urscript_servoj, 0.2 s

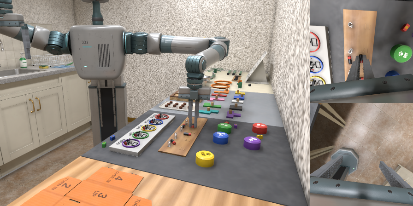R joints 128 56 -99 123 -60 97 -112, 441 -279 316, 0 0 -100, 0 -100 0, 128. L joints 81 79 -91 114 -96 81 24, 479 487 25, 1 0 -100, 20 98 0, 11. Torso joints 695. Base. Camera 1416 322 387, -96 0 -27, 0 100 0
servoj([2.2286, 0.9754, -1.7362, 2.1546, -1.0557, 1.6884, -1.9618]) # right
rq_move(0) # right
servoj([1.4064, 1.3719, -1.5945, 1.9837, -1.6801, 1.4069, 0.4191]) # left
rq_move(234) # left
set_torso([0.695])
set_base([0.000, 0.000, 0.0000])

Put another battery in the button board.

servoj([1.4388, 1.3650, -1.5671, 2.0310, -1.6511, 1.4673, 0.4418]) # left
rq_move(255) # left
set_base([0.000, 0.000, -0.0004])
